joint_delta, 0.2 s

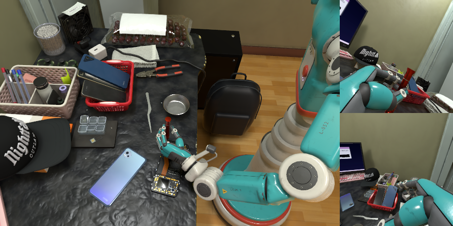R joints 84 44 -37 91 -89 71 -128, 423 -94 344, -5 79 -61, 99 10 5, 63, tips 10 -8 81, 14 69 82, 3 70 83, -8 70 80, -19 69 68. L joints 22 59 -47 72 36 50 104, 389 240 97, 42 -90 4, -87 -42 -26, 6, tips 12 -25 81, 13 -42 84, 2 -40 83, -9 -39 81, -14 -26 40. Torso joints 298. Camera 300 585 632, 15 -59 -80, -96 -27 2

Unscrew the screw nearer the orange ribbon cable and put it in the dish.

L508491494482493507507494t499486494i500511497m500505498r500501500l501500500
